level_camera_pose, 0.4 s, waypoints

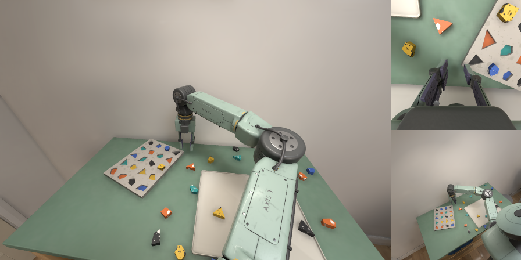R -42 429 534, 0 100 1, -100 0 7, 36. Base. Camera 492, 0 54 84, 100 0 0
R489607384500600501400500507036 B500500500

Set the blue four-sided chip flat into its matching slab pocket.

R525607374500600500400500498036
